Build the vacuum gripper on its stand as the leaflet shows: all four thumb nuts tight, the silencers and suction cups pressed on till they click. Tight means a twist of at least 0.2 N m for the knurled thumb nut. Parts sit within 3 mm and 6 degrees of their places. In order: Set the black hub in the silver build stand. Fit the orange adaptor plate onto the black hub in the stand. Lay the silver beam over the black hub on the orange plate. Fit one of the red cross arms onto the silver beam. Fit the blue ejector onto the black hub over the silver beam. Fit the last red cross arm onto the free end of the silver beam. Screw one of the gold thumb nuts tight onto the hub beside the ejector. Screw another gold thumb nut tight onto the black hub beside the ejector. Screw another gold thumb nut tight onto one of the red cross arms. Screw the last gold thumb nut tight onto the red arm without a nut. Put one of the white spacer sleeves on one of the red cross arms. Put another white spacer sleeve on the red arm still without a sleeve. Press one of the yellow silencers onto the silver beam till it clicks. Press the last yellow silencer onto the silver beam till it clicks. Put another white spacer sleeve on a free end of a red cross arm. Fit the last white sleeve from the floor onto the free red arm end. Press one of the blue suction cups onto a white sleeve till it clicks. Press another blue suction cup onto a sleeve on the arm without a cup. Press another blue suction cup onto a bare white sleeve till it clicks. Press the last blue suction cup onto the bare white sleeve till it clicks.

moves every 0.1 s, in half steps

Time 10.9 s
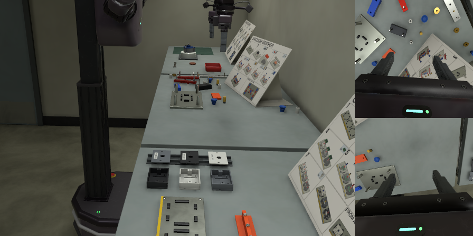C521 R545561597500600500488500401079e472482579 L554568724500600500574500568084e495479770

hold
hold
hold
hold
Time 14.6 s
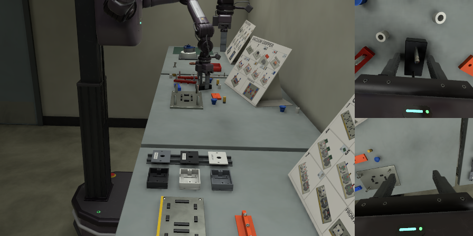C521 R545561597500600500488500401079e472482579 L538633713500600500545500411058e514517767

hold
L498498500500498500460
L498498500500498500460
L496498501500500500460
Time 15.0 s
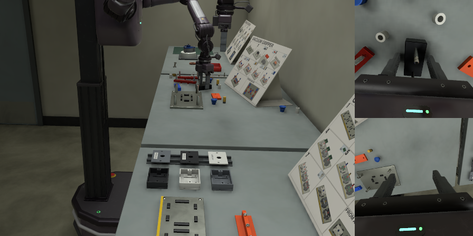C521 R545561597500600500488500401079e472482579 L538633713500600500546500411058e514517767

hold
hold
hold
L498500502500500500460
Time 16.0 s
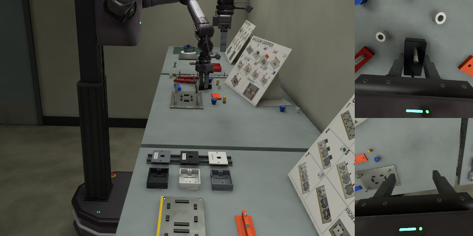C521 R545561597500600500488500401079e472482579 L538632713500600500546500411039e514517767

L498456502
L498442502
L496442501
L493454493500490500500
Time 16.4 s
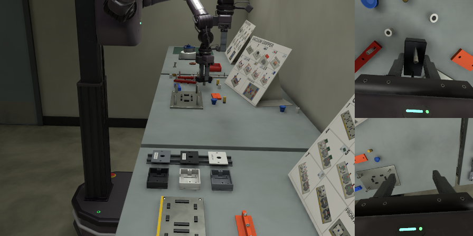C521 R545561597500600500488500401079e472482579 L538620713500600500547500412039e512511770

L488470482500478500500
L478478462500470500500
L468480443500464500500e513500463
L458480425500460500500e516504450
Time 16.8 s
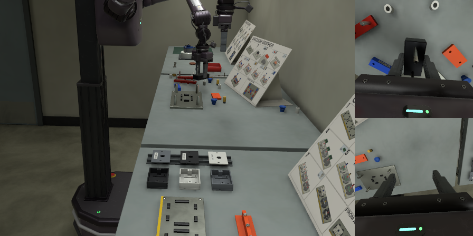C521 R545561597500600500488500401079e472482579 L533616703500600500567500426039e513510766

L452480414500456500500e518510439
L450484408500448500500e518516431
L455490409498444500500e515520425
L457502409498446500500
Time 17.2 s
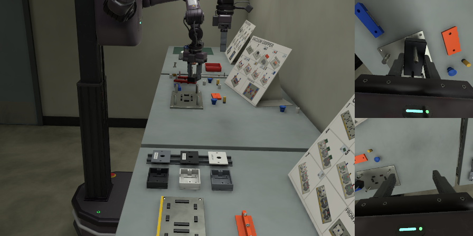C521 R545561597500600500488500401079e472482579 L522614682500600500590500457039e516513752

L461510410498450500500
L462518416500454500500
L469522427500458500500
L477524450498468500500
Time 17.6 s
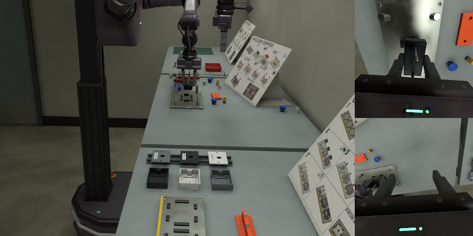C521 R545561597500600500488500401079e472482579 L515618664500600500599500490039e517521734

L487522474498480500500
L492514491500490500500
L496502501500496500500
L498498502
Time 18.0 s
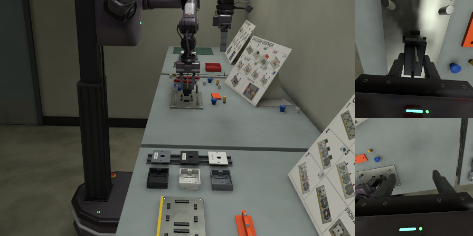C521 R545561597500600500488500401079e472482580 L514621662500600500600500497039e517524730

hold
L496500503
L496508503
L496518503
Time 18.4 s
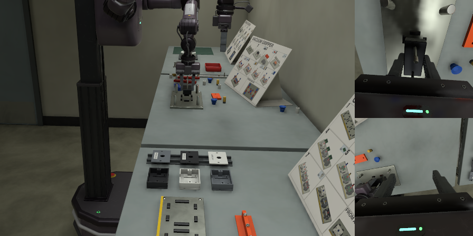C521 R545561597500600500488500401079e472482579 L514623662500600500600500497039e517525730

L496522503
L496520503500500498500
L496514503e500506492
L496510503e499500494
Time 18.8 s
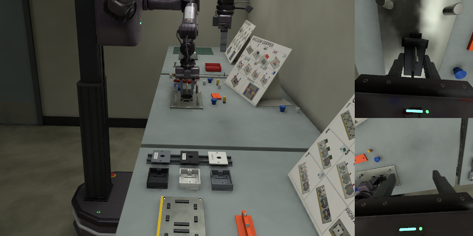C521 R545561597500600500488500401079e472482579 L514627662500600500600500497039e517528729

L498508502
L498508502
hold
hold
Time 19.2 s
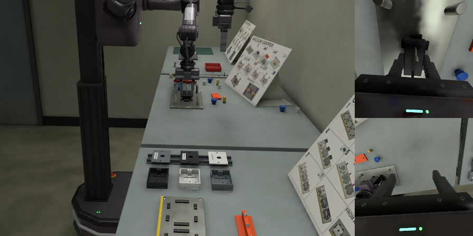C521 R545561597500600500488500401079e472482580 L514629662500600500600500497039e516528729

hold
L498502502
L498508502500500500511
hold
L498500500
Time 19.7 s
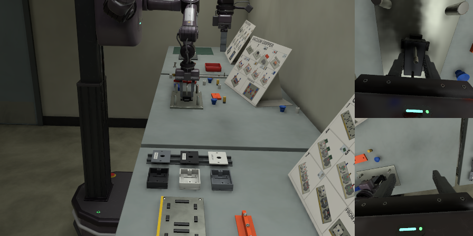C521 R545561597500600500488500401079e472482580 L514630662500600500600500497039e516529729

hold
L498500502
hold
hold
hold
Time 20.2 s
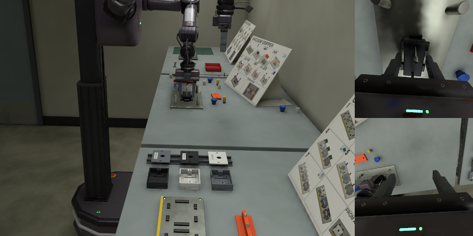C521 R545561597500600500488500401079e472482580 L514630662500600500600500497050e516529729

L496478503
L498456502
L505440503500498500500
L513432503500496500503e499452506
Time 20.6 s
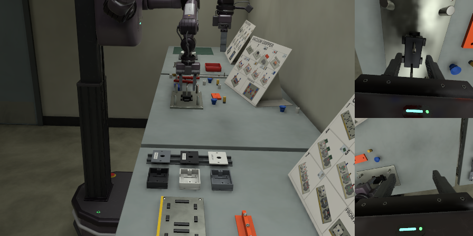C521 R545561597500600500488500401079e472482580 L515620662500600500600500498050e517525730

L536434505500494500500e497438505
L560446512500492500505e495442503
L574470524500492500500e497464513
L583490534500494500506
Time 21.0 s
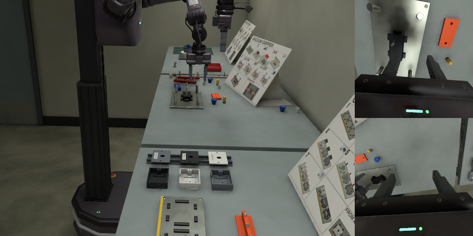C521 R545562597500600500488500401079e472482579 L529611665500600500600500504056e516513733

L584508542
L581520545
L570528541
L558532533
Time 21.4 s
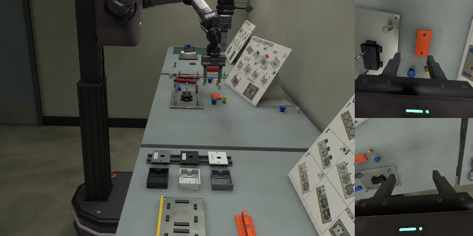C521 R545561597500600500488500401079e472482579 L546616674500600500600500504056e517515736

L539532521
L519528512
L506514507
hold
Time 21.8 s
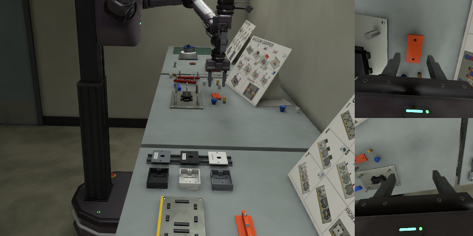C521 R545561597500600500488500401079e472482579 L551621676500600500600500504056e517519735

L496498503
hold
L498502502
L498518500
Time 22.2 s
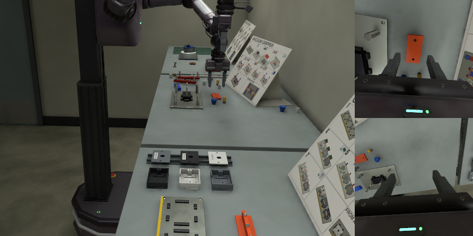C521 R545561597500600500488500401079e472482579 L551622676500600500600500504056e517519735

L498536500e501518484
L500544500
L498542500
L498538502
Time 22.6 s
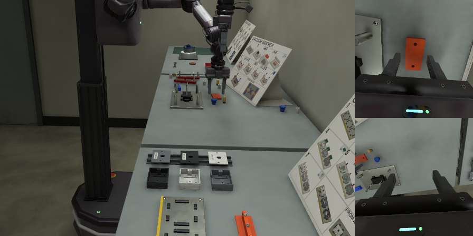C521 R545561597500600500488500401079e472482579 L551632676500600500600500504056e517524733

L498530502
L496516503
hold
L498498502
L498498502500500500460
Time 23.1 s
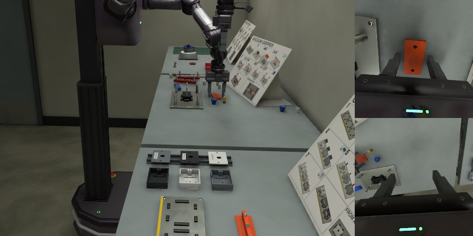C521 R545561597500600500488500401079e472482579 L551635676500600500600500504056e517527732

L498500502500500500460
L496500503500500500460
hold
hold
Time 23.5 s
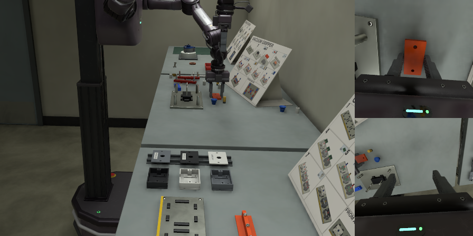C521 R545561597500600500488500401079e472482579 L551635676500600500600500504039e517527731

L498498502500500500460
L498498502500500500490
L496498503498500500490
L496498503498500500490
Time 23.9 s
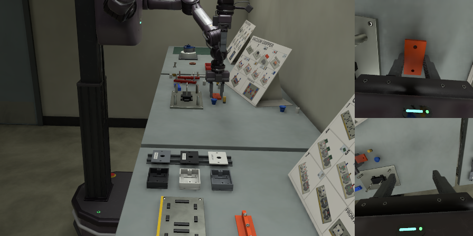C521 R545561597500600500488500401079e472482579 L551635676500600500600500504039e517527732

hold
hold
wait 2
L498478502
L498458502
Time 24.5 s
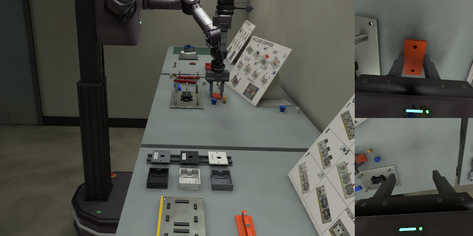C521 R545561597500600500488500401079e472482579 L551633676500600499600500504039e517526732

L496446503
L494444501
L492452500
L483464497
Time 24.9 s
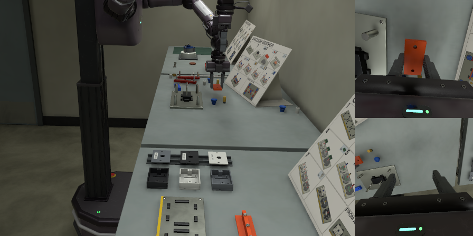C521 R545561597500600500488500401079e472482579 L550622676500600499600500504039e517520735

L462470492500502500500e497480496
L443470483500504500500
L426468476500506500500
L416468470500506500500
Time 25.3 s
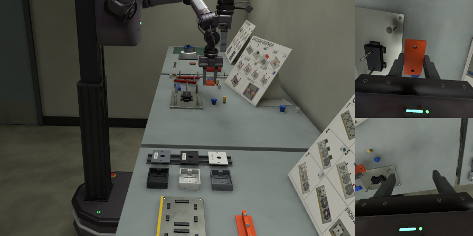C521 R545561597500600500488500401079e472482579 L539615672500600499600500501039e517515737

L412472469500506500500
L414474471e496488478
L423480475500502502500e495490476
L434488477500504502500e495496476
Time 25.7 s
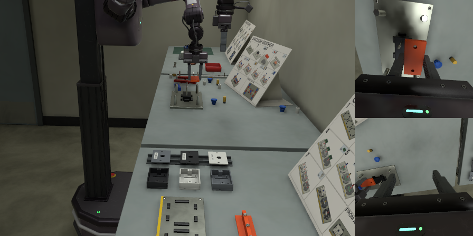C521 R545561597500600500488500401079e472482579 L521610665500600500600500498039e516512733

L452500485
L470508492
L485508497
hold
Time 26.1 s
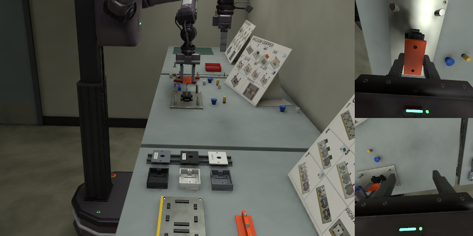C521 R545561597500600500488500401079e472482580 L514611662500600500600500497039e516513731

hold
hold
L496506503
L497512505
